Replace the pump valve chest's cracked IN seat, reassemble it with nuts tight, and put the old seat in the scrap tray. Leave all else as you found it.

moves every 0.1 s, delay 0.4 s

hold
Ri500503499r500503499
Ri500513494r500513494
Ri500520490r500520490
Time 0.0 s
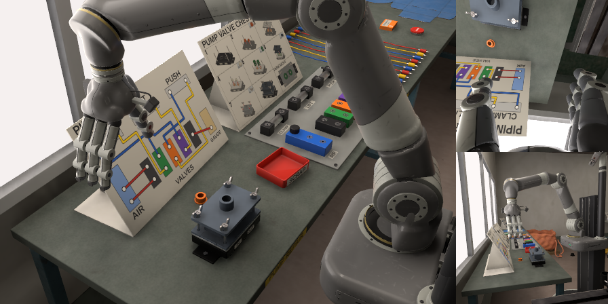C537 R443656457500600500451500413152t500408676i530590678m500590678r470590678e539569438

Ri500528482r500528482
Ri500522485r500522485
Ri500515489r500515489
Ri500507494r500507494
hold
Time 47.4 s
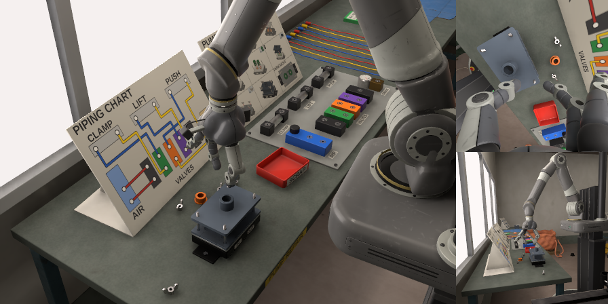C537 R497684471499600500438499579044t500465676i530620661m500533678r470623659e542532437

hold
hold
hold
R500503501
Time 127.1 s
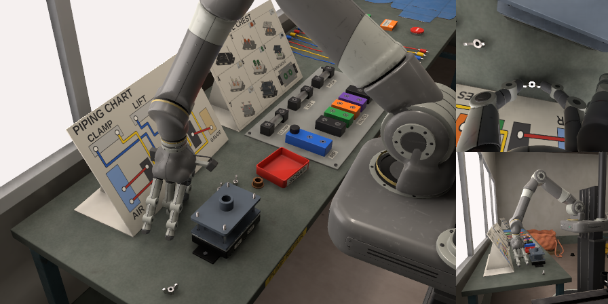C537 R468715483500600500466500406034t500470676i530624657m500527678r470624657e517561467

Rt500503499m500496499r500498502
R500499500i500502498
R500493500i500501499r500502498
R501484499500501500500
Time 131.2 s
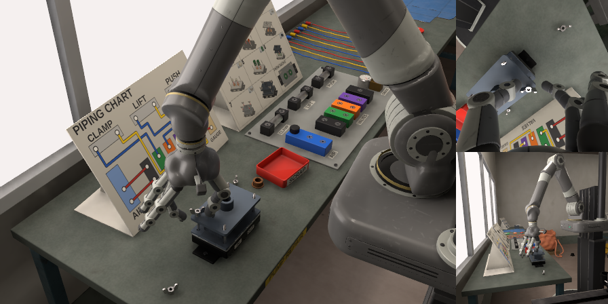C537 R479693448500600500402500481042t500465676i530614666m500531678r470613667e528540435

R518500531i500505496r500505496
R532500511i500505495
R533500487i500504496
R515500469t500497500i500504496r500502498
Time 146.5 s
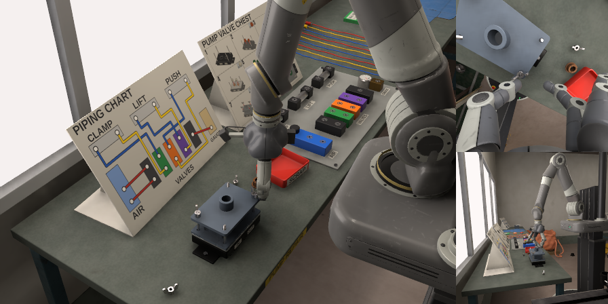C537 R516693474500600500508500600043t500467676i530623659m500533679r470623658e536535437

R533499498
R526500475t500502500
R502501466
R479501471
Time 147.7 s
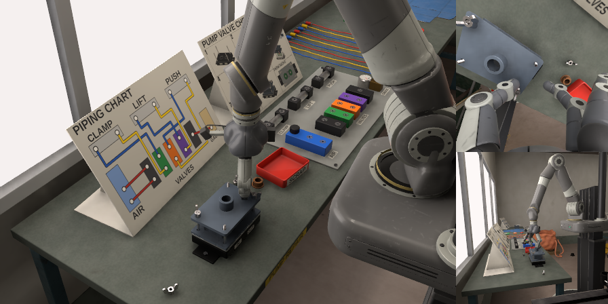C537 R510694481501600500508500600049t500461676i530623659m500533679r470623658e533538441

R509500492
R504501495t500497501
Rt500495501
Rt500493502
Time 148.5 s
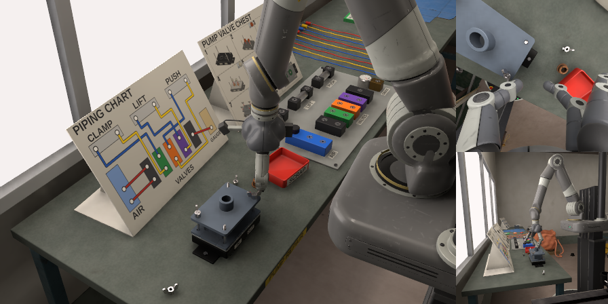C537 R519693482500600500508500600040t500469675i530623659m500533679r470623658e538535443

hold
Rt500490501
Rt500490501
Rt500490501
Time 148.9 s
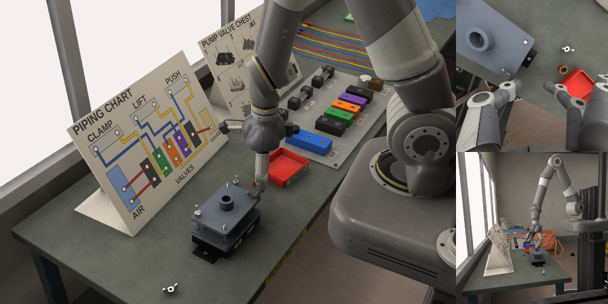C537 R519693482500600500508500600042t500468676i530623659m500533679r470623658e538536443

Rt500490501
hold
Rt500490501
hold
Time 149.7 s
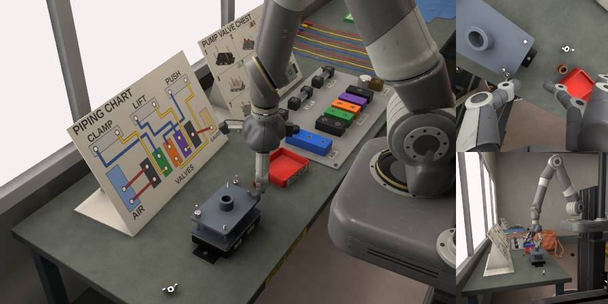C537 R519693483500600500508500600046t500464676i530623659m500533679r470623658e538536443

R491489505
R496484504t500499500
R494493512500501500500t500506499
R487510524500503500500t500507499
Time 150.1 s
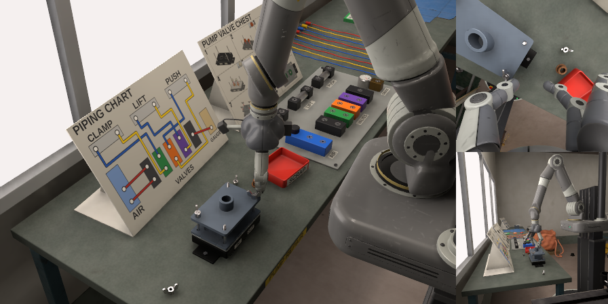C537 R518693483500600500508500600050t500460676i530623659m500533679r470623658e537536443

R479529537500504500500t500507499
R476541544500505500500e456540537
R480540539500505500500
R485532528501503501500
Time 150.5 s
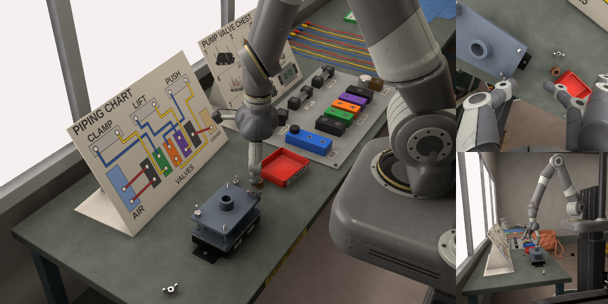C537 R514691490500600500510500600050t500460677i530623659m500533679r470623658e535537444

R492518515501502501500
R498506505501501501500
hold
hold
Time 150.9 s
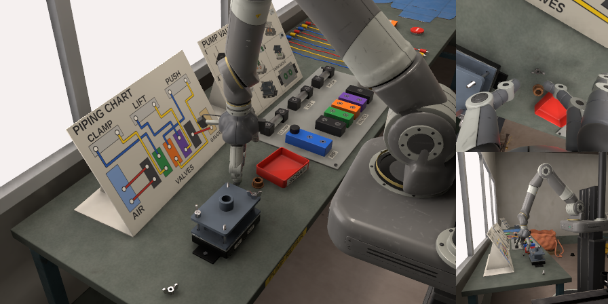C537 R505706505501600499516501599046t500464676i530623659m500533679r470623658e521550455

hold
hold
R500503500
R500506500
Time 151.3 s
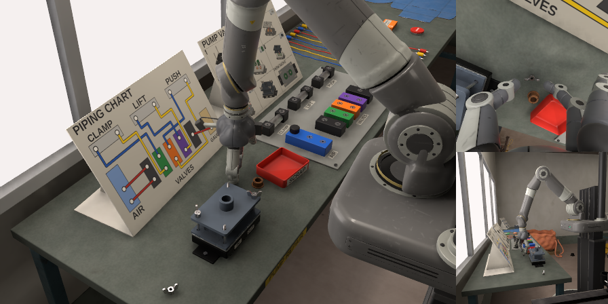C537 R504709507500600500517500599046t500464676i530623659m500533679r470623658e519555459

R499511500
R499514500t500505500i500502498m500495500
R500512500t500512500m500488500
R501507500t500504499i500501499m500494499r500499500
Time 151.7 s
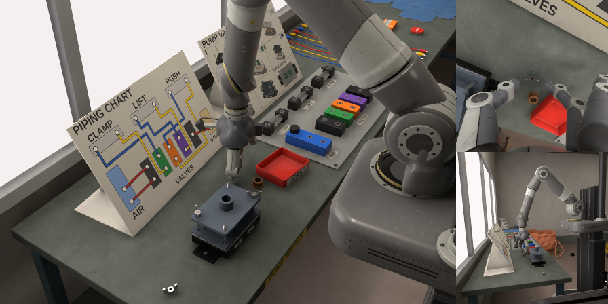C537 R504710507500600500517500599046t500464676i530623659m500533679r470623658e518555460

R500503500t500503500i500502498m500497500r500501499
Rt500502499m500496499
Rt500504499i500500499m500494498r500501499
Ri500498501r500498501
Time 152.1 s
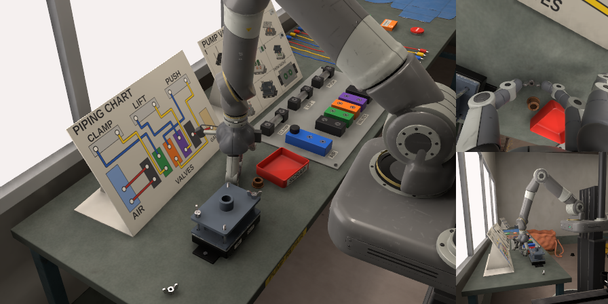C537 R504715508500600500517500599033t500470676i530622660m500527679r470623659e517559463

Rt500504499i500498502r500497502
Rm500496499r500498501
R500499500i500501499r500501499
R500493500
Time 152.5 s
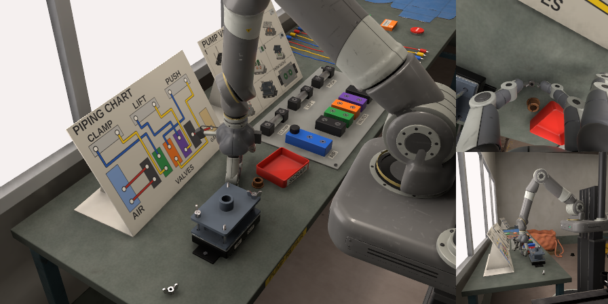C537 R504715508500600500517500599032t500470676i530619662m500526678r470621661e517559463

R500485499500499500500
R499472494500496500500
R498462486500493500500
R495457472500485500500
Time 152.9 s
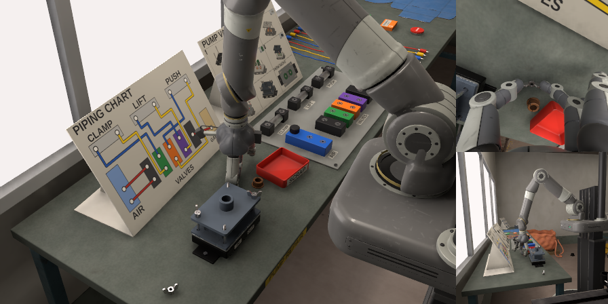C537 R504715508500600500517500599032t500470676i530616665m500526678r470613667e517559463

R493457459500478500500
R492461453500474499500
R492468455499475499500
R493482466499481499500
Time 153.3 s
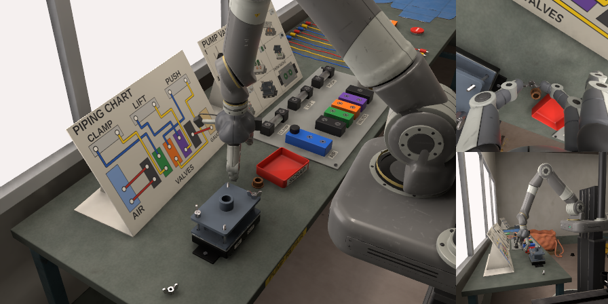C537 R503699501499600500504500600032t500471676i530613667m500526678r470612667e524547452

R496496479499488499500
R498508490499494499500
R499512497
R500509500
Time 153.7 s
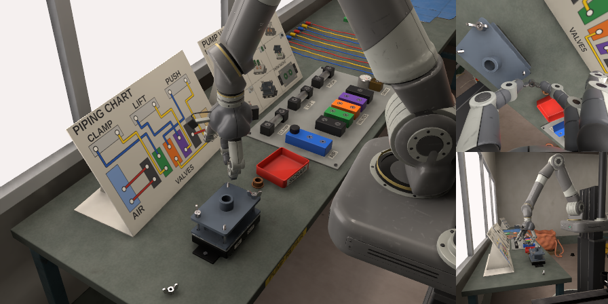C537 R500686484499600501472499596032t500471676i530613667m500526678r470612667e535537440

hold
hold
hold
hold
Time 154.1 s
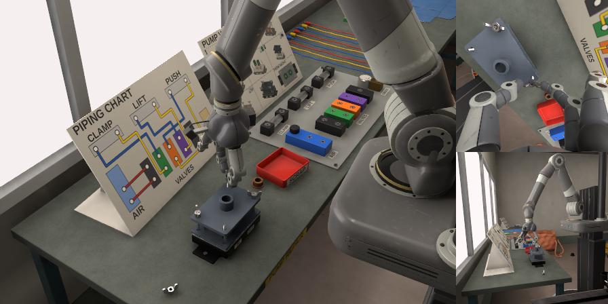C537 R499689480500600500464500593032t500471676i530613667m500526678r470612667e534537439

R500503500
R500506500
R500507500
R500506501
R500504500
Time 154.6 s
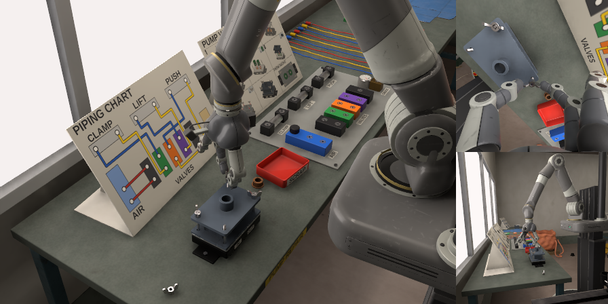C537 R499690480500600500465500594032t500471676i530613667m500526678r470612667e533537439

hold
hold
hold
hold
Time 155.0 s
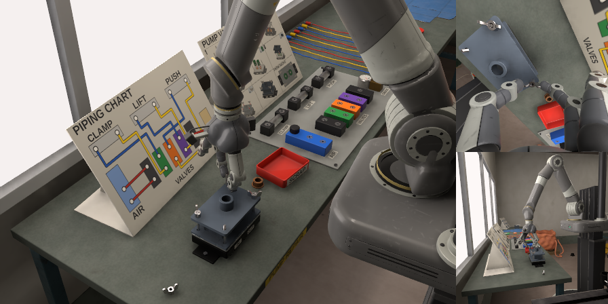C537 R499692480500600500465500594031t500471676i530613667m500526678r470612667e532539440

Rt500502500i500502499m500498500r500502498
R500501500t500499500i500501500m500500501r500501500
Rt500498500m500502500
R498500501t500497500m500503500
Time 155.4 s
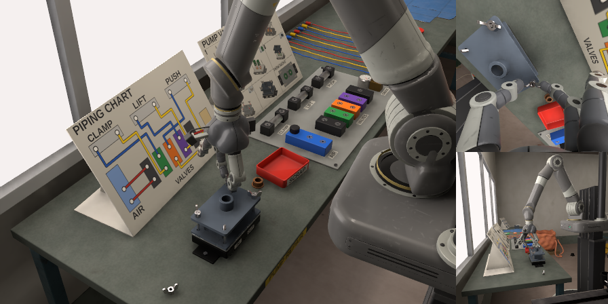C537 R499692480500600500465500594031t500471676i530613667m500526678r470612667e531539440

R487500502t500496500m500504499r500501500
R477500505t500494500i500504497m500505500r500503498
R477501518t500494500i500507494r500507494
R485501530t500497500i500509492m500503500r500507494
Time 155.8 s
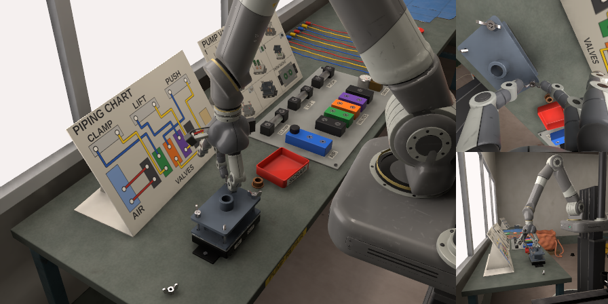C537 R499693480500600500465500594035t500470676i530613667m500528678r470612667e531539440

R502500533i500509493r500505496
R518500527i500509492r500505496
R529500508i500507494r500505496
R533500488t500501500r500505496
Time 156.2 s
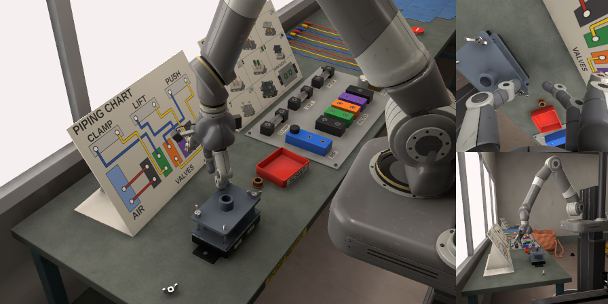C537 R490693488500600500465500594045t500464676i530616665m500532678r470615665e526543443

R516500471i500505496r500505496
R493500465r500505496
R473501479t500497501
R465500502
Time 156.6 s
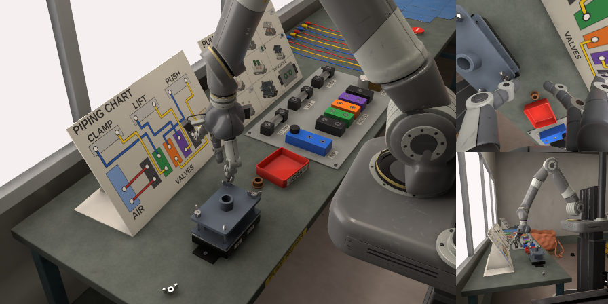C537 R500693492500600499465500594044t500466675i530621660m500533678r470620661e530541447

R478500524t500498500r500502498
R499500534
R522500524t500502499
R535500506t500503499
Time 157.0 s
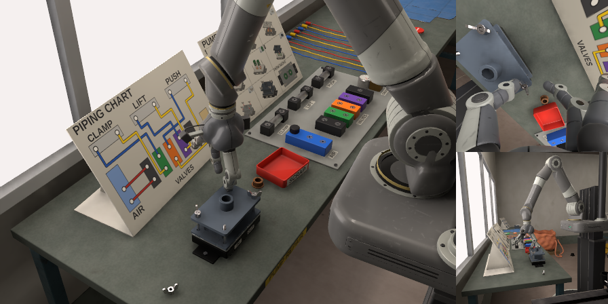C537 R492693484500600500465500594047t500463676i530625657m500533678r470623659e527542442

R529500482t500502500
R511500465e507491480
R485501469
R468501485
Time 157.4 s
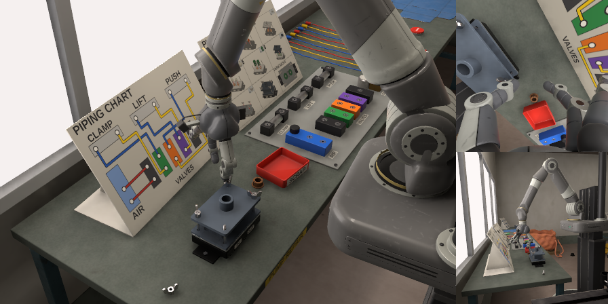C537 R496693494500600500465500594046t500464676i530625657m500533678r470623659e527543447

R470501511t500498500
R483500530
R508500531
R528500520
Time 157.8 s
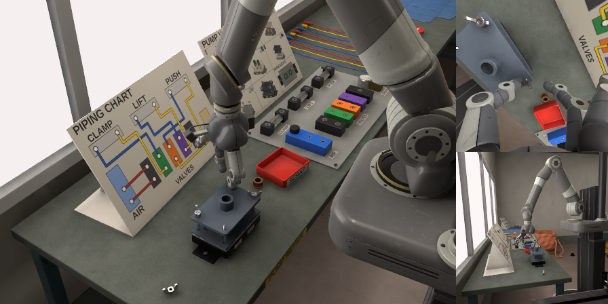C537 R494693483500600500465500594046t500464676i530625657m500533678r470623659e528541441

R533500496t500503500
R526500474t500501500
R501500466
R478501472
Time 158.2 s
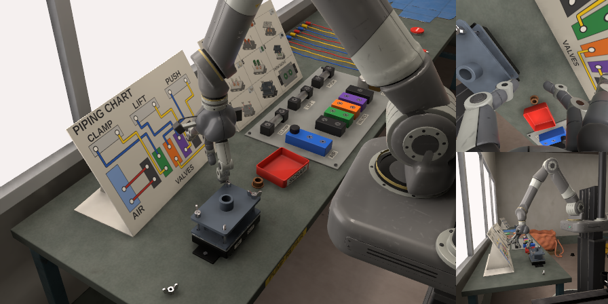C537 R495693494500600500465500594046t500464676i530625657m500533678r470623659e527543447

R468501494t500497501
R471501518
R492500531
R516500531
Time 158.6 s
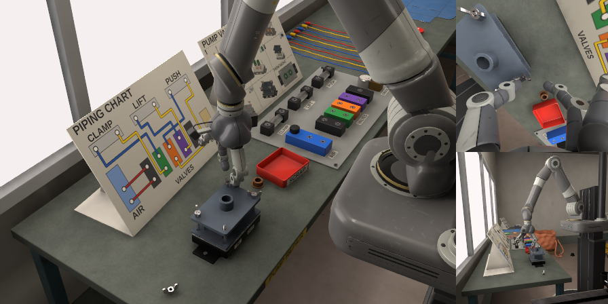C537 R497693484500600500465500594044t500466675i530625657m500533678r470623659e529541442

R531500511
R534500488t500502499
R516500470
R493500464
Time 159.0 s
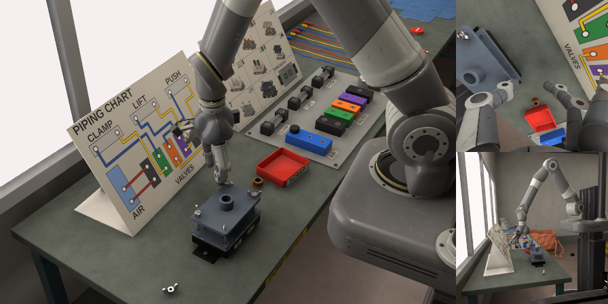C537 R492694492501600500465501594048t500462677i530625657m500533678r470623659e525544445

R474501480
R466501502t500497501
R479501521
R497500529
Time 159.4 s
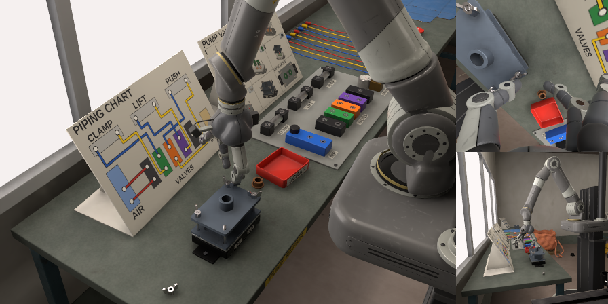C537 R500693487500600500465500594043t500467675i530625657m500533678r470623659e531540446

R512499523
R519500513t500503499
R520500503t500503499
R517500497t500502499
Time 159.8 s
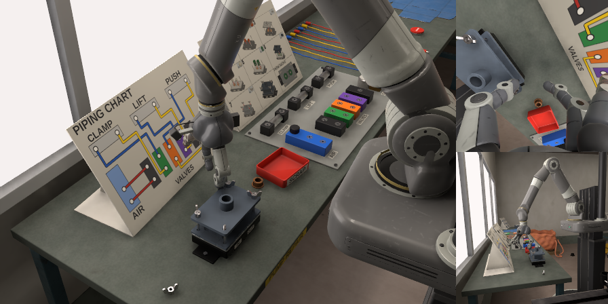C537 R491694491501600500465501594048t500462677i530625657m500533678r470623659e525544445

R510500496
R505501497t500498501
Rt500496501
Rt500495501
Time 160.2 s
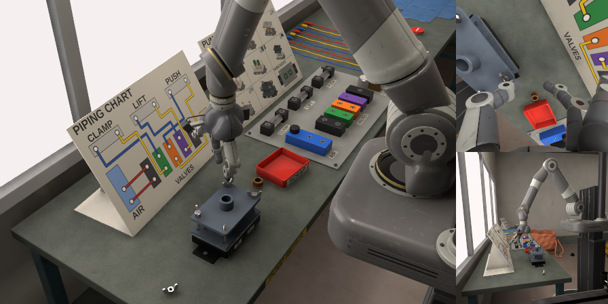C537 R497693494500600500465500594043t500467675i530625657m500533678r470623659e529542448

hold
Rt500494502
Rt500493502
Rt500493502
Rt500493501
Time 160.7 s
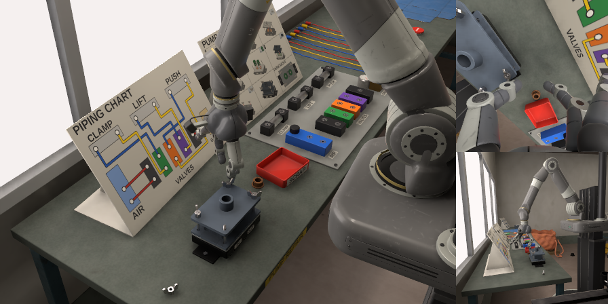C537 R498693493500600500465500594042t500468675i530625657m500533678r470623659e529542448

Rt500493501
R501501498t500493501
R495500499t500493501
R488497501t500493501
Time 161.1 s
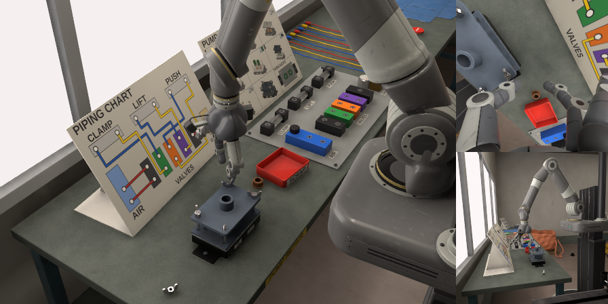C537 R498693494500600500465500594043t500466676i530625657m500533678r470623659e529542448

R490488501
R496480499501499500500t500501500
R498479490500494500500t500504499
R493483478500486500500
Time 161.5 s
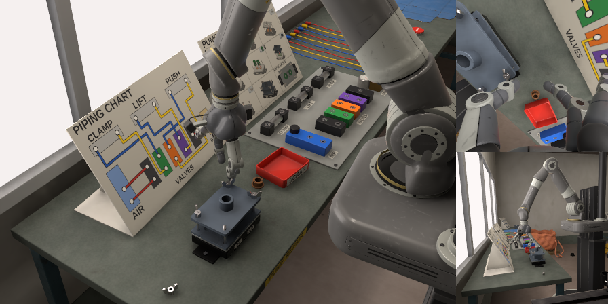C537 R497693494500600500465500594046t500463676i530625657m500533678r470623659e528542448

R486491462500476500500
R482498448500468500500t500502500
R480500442500464500500e502496479
R479500440500463500500
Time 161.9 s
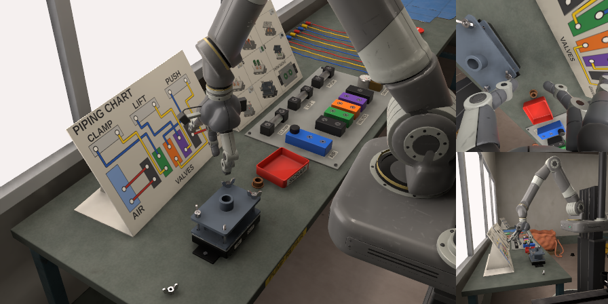C537 R494685491500600500458500591048t500462676i530625657m500533678r470623659e533538443

R479501439500462499500
R479504440499462499500
R479515440499463500500
R479529441499463500500
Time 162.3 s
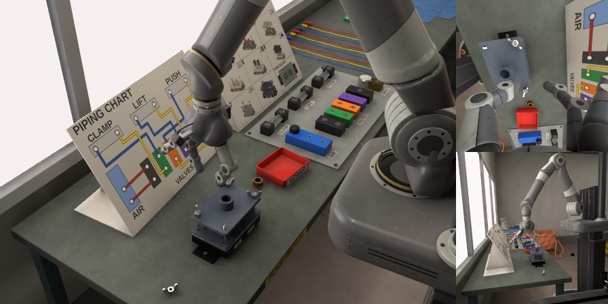C537 R485684469499600500420499560046t500464676i530625657m500533678r470623659e535536434

R479541441499463500500
R480546445499466501500
R486540457499474501500
R491529472500483501500
